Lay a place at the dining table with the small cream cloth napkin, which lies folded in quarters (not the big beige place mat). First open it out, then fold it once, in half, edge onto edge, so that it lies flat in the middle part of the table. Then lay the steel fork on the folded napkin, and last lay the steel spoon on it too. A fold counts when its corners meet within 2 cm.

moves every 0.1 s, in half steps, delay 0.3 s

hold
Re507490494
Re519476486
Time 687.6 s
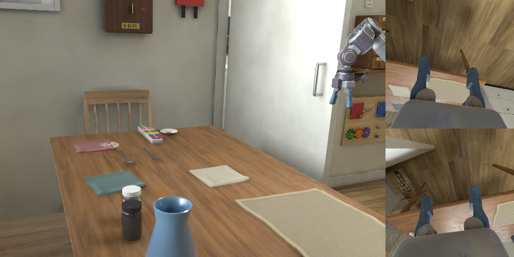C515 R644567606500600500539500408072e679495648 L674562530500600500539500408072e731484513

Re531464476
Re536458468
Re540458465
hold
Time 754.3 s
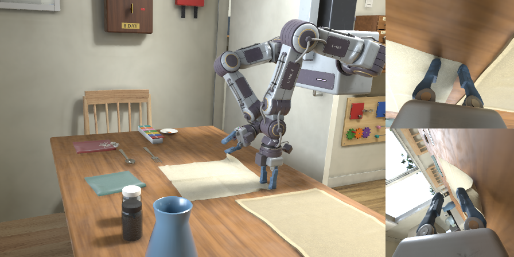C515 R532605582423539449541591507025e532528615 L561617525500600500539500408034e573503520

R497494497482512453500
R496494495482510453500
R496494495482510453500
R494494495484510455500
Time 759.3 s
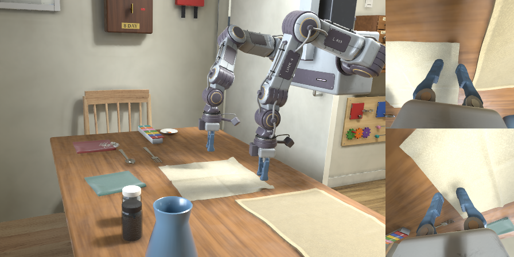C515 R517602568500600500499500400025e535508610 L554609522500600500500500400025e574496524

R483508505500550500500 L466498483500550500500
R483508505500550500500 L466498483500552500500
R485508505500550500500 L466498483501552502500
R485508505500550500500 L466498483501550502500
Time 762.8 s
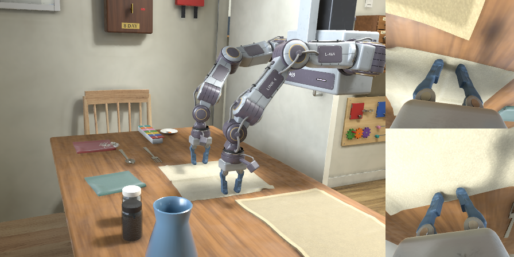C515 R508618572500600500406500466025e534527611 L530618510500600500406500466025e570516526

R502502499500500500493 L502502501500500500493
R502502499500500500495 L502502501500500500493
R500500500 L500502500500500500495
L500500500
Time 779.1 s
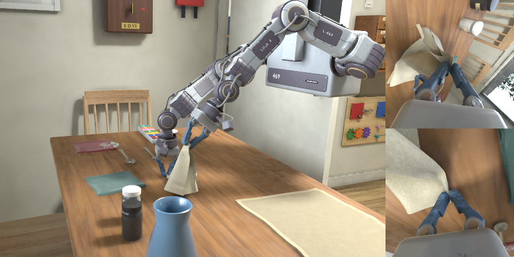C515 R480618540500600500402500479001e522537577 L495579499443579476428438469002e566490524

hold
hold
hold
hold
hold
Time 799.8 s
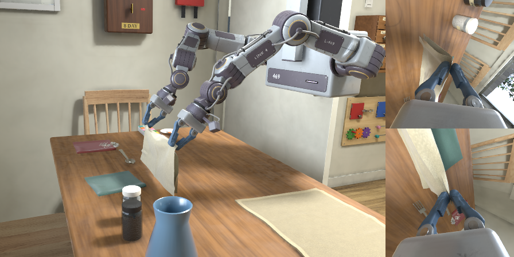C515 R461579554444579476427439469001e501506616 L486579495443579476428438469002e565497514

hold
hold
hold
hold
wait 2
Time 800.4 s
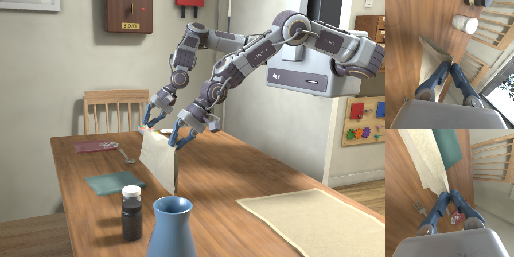C515 R461579554444579476427439469001e501506616 L486579495443579476428438469002e565497514

hold
hold
hold
hold
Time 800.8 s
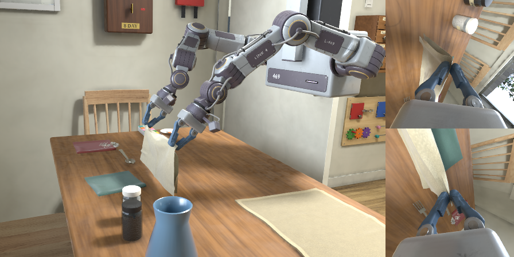C515 R461579554444579476427439469001e501506616 L486579495443579476428438469002e565497514

hold
hold
hold
hold
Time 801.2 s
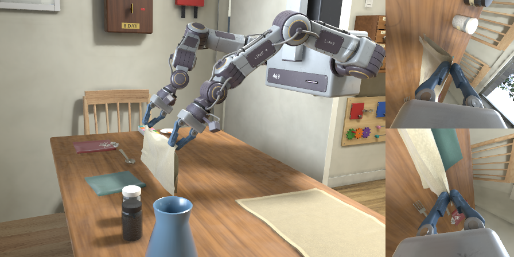C515 R461579554444579476427439469001e501506616 L486579495443579476428438469002e565497514

hold
hold
hold
hold
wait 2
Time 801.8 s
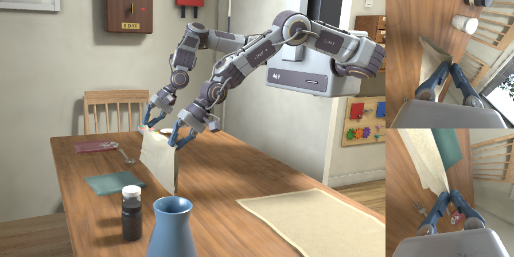C515 R461579554444579476427439469001e501506616 L486579495443579476428438469002e565497514

hold
hold
hold
hold
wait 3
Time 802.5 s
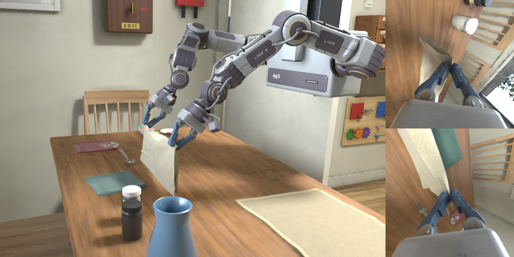C515 R461579554444579476427439469001e501506616 L486579495443579476428438469002e565497514

hold
hold
hold
hold
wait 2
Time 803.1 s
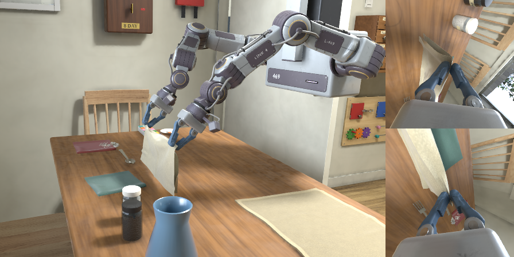C515 R461579554444579476427439469001e501506616 L486579495443579476428438469002e565497514

hold
hold
hold
hold
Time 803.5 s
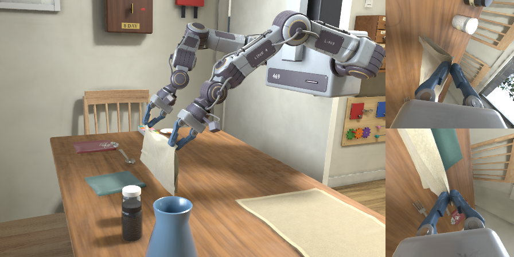C515 R461579554444579476427439469001e501506616 L486579495443579476428438469002e565497514

hold
hold
hold
hold
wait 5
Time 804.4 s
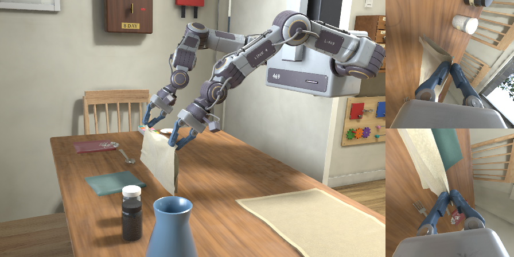C515 R461579554444579476427439469001e501506616 L486579495443579476428438469002e565497514

hold
hold
hold
hold
hold
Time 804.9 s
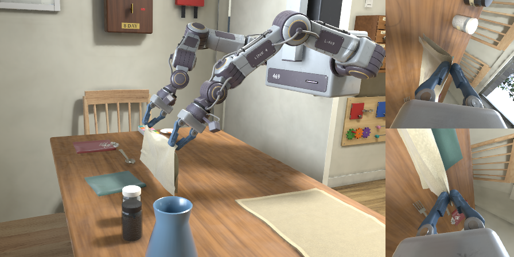C515 R461579554444579476427439469001e501506616 L486579495443579476428438469002e565497514

hold
hold
hold
hold
hold
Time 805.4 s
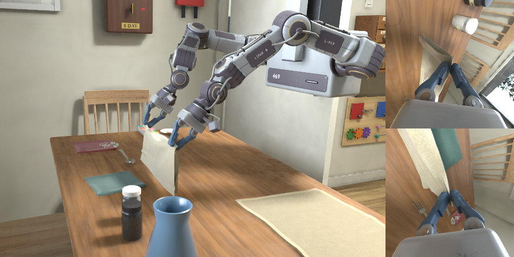C515 R461579554444579476427439469001e501506616 L486579495443579476428438469002e565497514

hold
hold
hold
hold
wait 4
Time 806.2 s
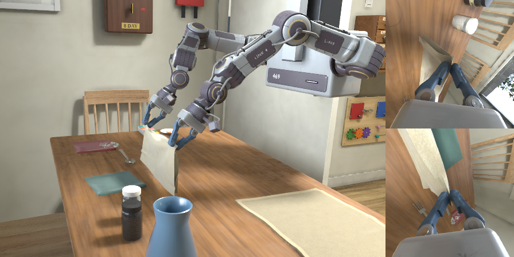C515 R461579554444579476427439469001e501506616 L486579495443579476428438469002e565497514

hold
hold
hold
hold
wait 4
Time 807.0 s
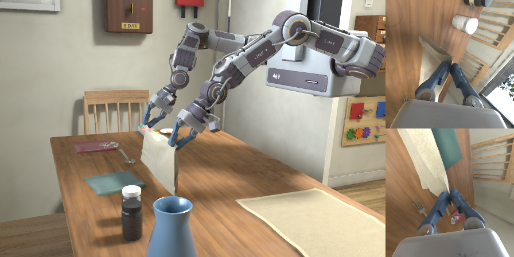C515 R461579554444579476427439469001e501506616 L486579495443579476428438469002e565497514

hold
hold
hold
hold
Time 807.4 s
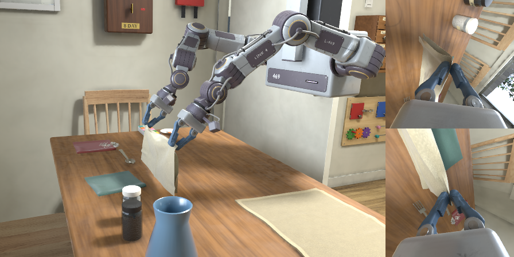C515 R461579554444579476427439469001e501506616 L486579495443579476428438469002e565497514

hold
hold
hold
hold
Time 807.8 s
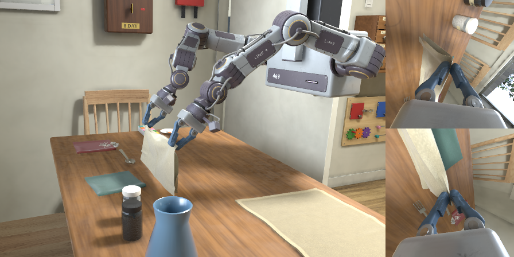C515 R461579554444579476427439469001e501506616 L486579495443579476428438469002e565497514

hold
hold
hold
hold
hold
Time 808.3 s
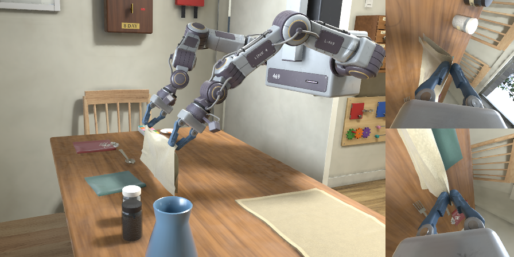C515 R461579554444579476427439469001e501506616 L486579495443579476428438469002e565497514

hold
hold
hold
hold
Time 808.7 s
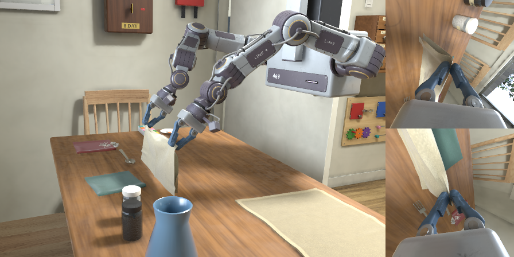C515 R461579554444579476427439469001e501506616 L486579495443579476428438469002e565497514

hold
hold
hold
hold
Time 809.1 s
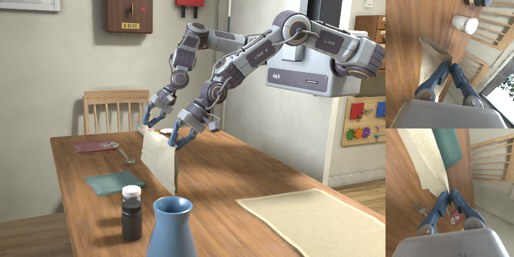C515 R461579554444579476427439469001e501506616 L486579495443579476428438469002e565497514

hold
hold
hold
hold
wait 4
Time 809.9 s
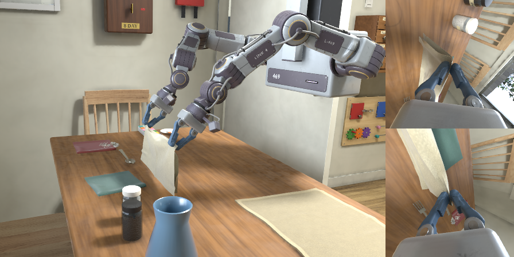C515 R461579554444579476427439469001e501506616 L486579495443579476428438469002e565497514

hold
hold
hold
hold
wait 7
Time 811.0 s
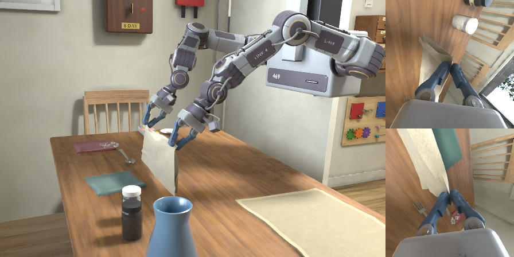C515 R461579554444579476427439469001e501506616 L486579495443579476428438469002e565497514

hold
hold
hold
hold
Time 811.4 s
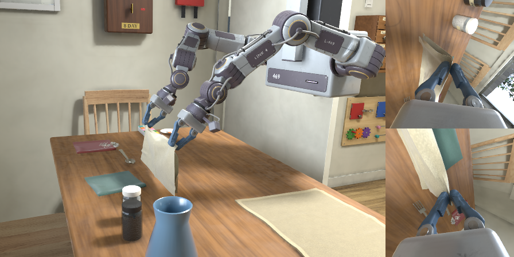C515 R461579554444579476427439469001e501506616 L486579495443579476428438469002e565497514

hold
hold
hold
hold
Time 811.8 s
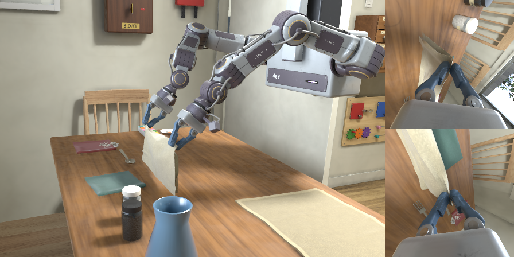C515 R461579554444579476427439469001e501506616 L486579495443579476428438469002e565497514

hold
hold
hold
hold
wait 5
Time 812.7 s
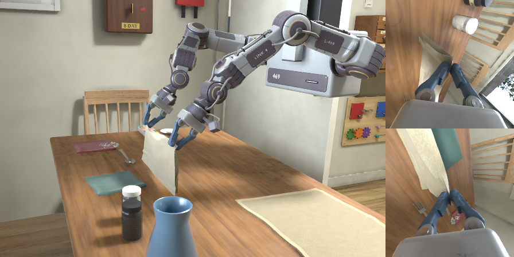C515 R461579554444579476427439469001e501506616 L486579495443579476428438469002e565497514

hold
hold
hold
hold
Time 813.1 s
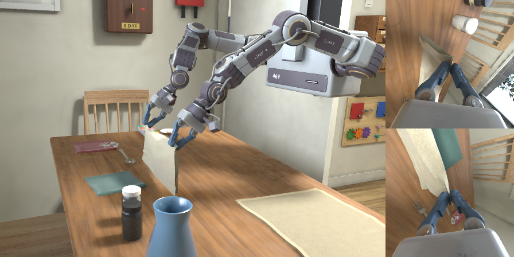C515 R461579554444579476427439469001e501506616 L486579495443579476428438469002e565497514

hold
hold
hold
hold
hold
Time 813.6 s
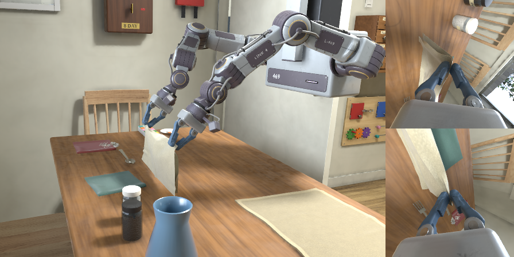C515 R461579554444579476427439469001e501506616 L486579495443579476428438469002e565497514

hold
hold
hold
hold
hold
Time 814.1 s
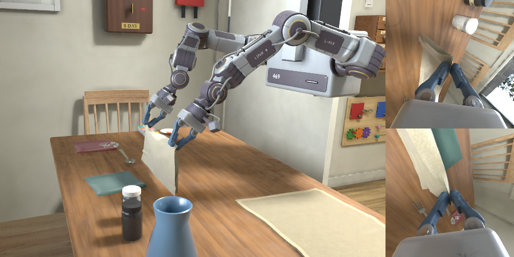C515 R461579554444579476427439469001e501506616 L486579495443579476428438469002e565497514

hold
hold
hold
hold
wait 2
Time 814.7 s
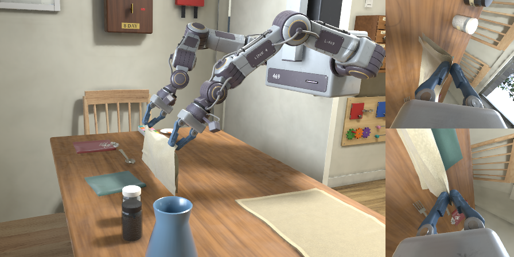C515 R461579554444579476427439469001e501506616 L486579495443579476428438469002e565497514

hold
hold
hold
hold
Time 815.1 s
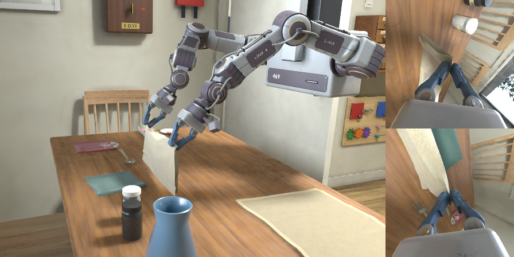C515 R461579554444579476427439469001e501506616 L486579495443579476428438469002e565497514

hold
hold
hold
hold
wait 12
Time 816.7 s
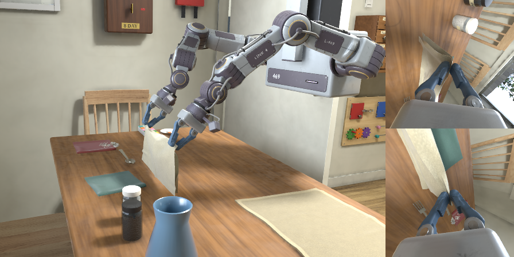C515 R461579554444579476427439469001e501506616 L486579495443579476428438469002e565497514

hold
hold
hold
hold
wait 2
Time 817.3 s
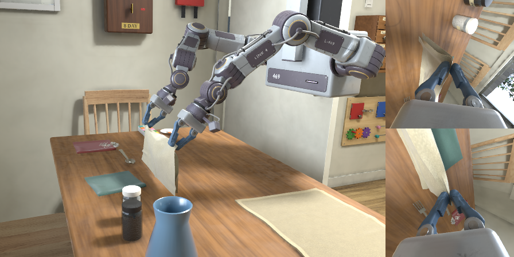C515 R461579554444579476427439469001e501506616 L486579495443579476428438469002e565497514

hold
hold
hold
hold
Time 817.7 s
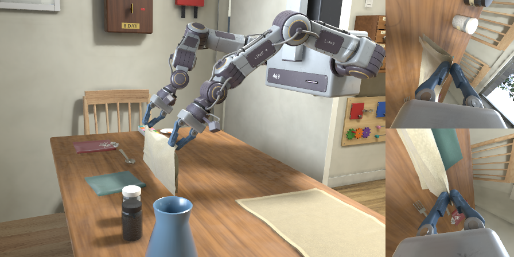C515 R461579554444579476427439469001e501506616 L486579495443579476428438469002e565497514

hold
hold
hold
hold
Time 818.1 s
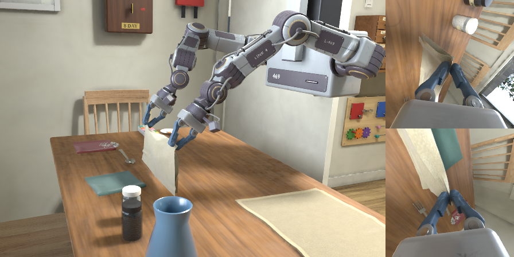C515 R461579554444579476427439469001e501506616 L486579495443579476428438469002e565497514

R504500499 L506500498 B501500498
R509500495500498500500 L512500497500498500500 B503500496
R514500492500496500500 L521500494500496500500 B506500493
R521500486500494500500 L531498491 B509500490
R526500482500494500500 L538498489500494500500 B511500487
R534500480500492500500 L548500486500492500500 B512500485
R539500476500492500500 L554500484500490500500 B513499484
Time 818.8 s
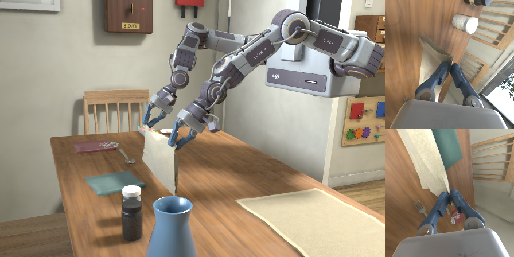C515 R461579554444579476427439470001e500505616 L486579495443579476427438470002e562495513

R541500475500490500500 L560500484500490500500 B515499483
R543500475500490500500 L562500484500490500500 B516500482
R542500473500490500500 L563500481501490498500 B515500481
R546500472500490500500 L565500481501490498500 B515500481
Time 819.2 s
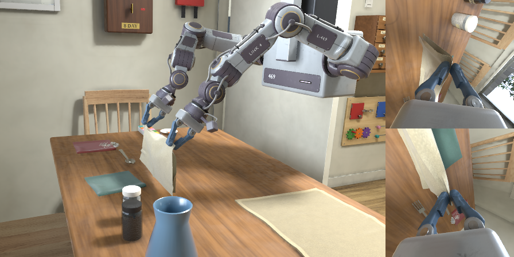C515 R461579554443579477427439470001e497505616 L485579495443578476428438470002e556490510

R543500477500490500500 L562500484499490498500 B514500483
R539500476500492500500 L558500483500492500500 B513500484
R537500477500492500500 L552500485500492500500 B511499486
R532502482 L547502488 B510499488
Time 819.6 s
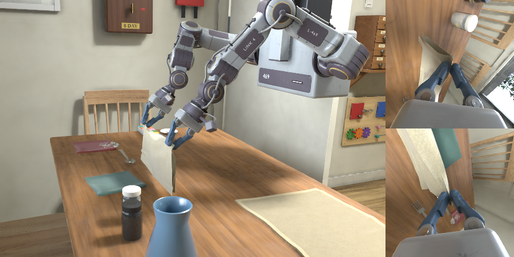C515 R460579554443579477427439470001e494504616 L484579496443579477427438470002e550485508

R525500486500494500500 L537502491500494500500 B508500491
R519500488 L527500492 B505500494
L517500495 B503500497
hold
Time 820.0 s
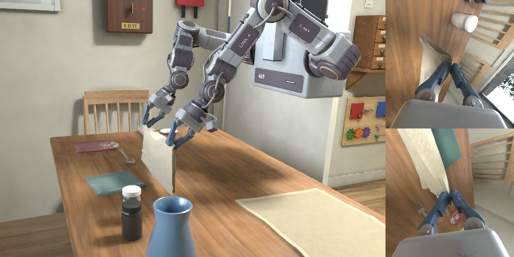C515 R460579554443579477427438470001e492504615 L485579495443579477427438470002e546482506

hold
hold
hold
R500500500
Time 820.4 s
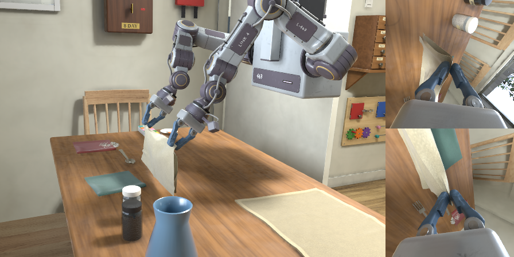C515 R461579554443579476427438470001e491504615 L486579495443578476428438470002e545481506

L500500500
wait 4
R512496505503500495500 L512496505503500495500
R526492511505500490500 L526492511505500488500
R544486520508500483500 L543488519507500481500
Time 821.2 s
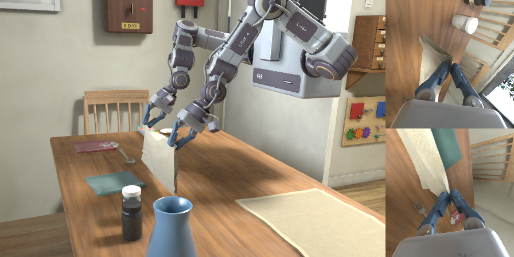C515 R461579554443579476427438470001e491504615 L486579495443579476428438469002e545481506

R555484525510500476500 L557484525510500476500
R567486530512500471500 L567486530512500471500
R576488532515500466500 L575488534515500466500
R584492536518500461500 L582492536516500462500
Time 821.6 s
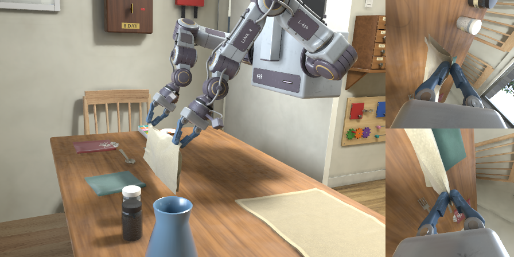C515 R467577556449583479423445468001e492501616 L492577497449584479423445468002e548478506

R589496538519500459500 L589496538517500459500
R592498542520500456500 L594498541519500457500
R594500543520500454500e507480508 L595500541520500454500
R596498542520500454500e507480508 L596500542520500454500
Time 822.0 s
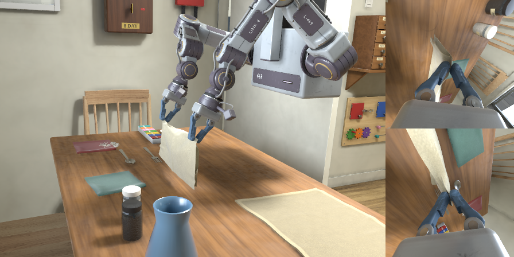C515 R479576561466593485414463464001e493497618 L504576503466593486414463464002e553472506

R596498542520500454500 L596498542520500454500
R597498544520500454500 L596498542520500454500
R596498542520500454500 L595498541520500454500
R591500540520500456500 L591500540519500457500
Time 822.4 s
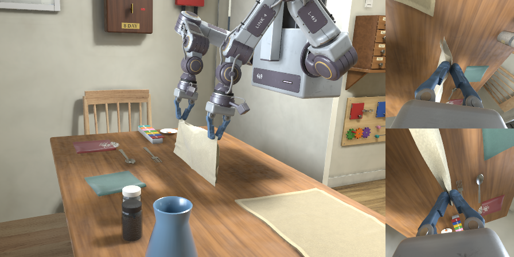C515 R494576568489599495409488461001e494495619 L519576509489599496408488462002e557469504

R584500538519500459500 L584500538517500459500
R575502534516500464500 L577502534516500462500
R570504531515500466500 L569504530515500466500
R565508529514500469500 L562508527514500469500
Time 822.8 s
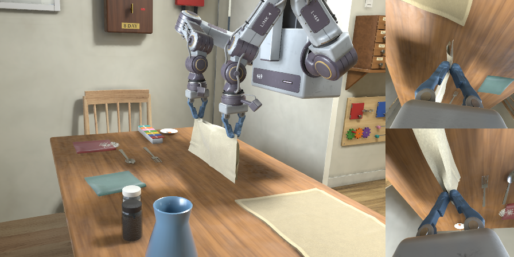C515 R509575574512599505409513461001e494495620 L534575515512599505409513462002e558468502

R560510526512500471500 L560510526512500471500
R552510522512500476500 L551510523510500476500
R541508517509500481500e493526498 L541508519509500481500
R526504511e494518502 L526504511
